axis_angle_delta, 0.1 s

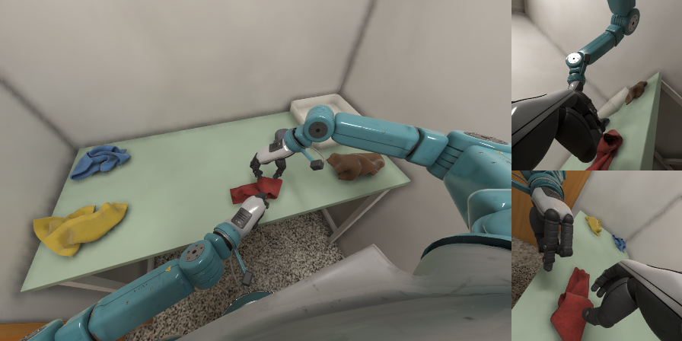R 441 -191 894, 0 2 -100, 46 89 2, 32, tips 15 23 124, 21 71 125, 4 70 125. L 350 -143 883, 37 -56 -74, -40 62 -67, 0, tips 21 -44 80, 17 -48 125, 6 -44 75. Base. Head -22 52. Camera 138 -28 1356, 57 -23 -79, -38 -93 0

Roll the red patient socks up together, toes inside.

right position: -0.2 -1.3 -0.7; rotation: 0.57 -0.44 -0.69 5.0; gripper: 3.2; thumb: 0.0 -0.1 0.0; index: 0.0 0.0 0.0; middle: 0.0 0.0 0.0
left position: 0.0 0.0 0.0; thumb: 0.0 0.0 0.0; index: 0.0 0.0 0.0; middle: 0.0 0.0 0.1
base: 0.0 0.0 0.0
head: 0.2 0.0
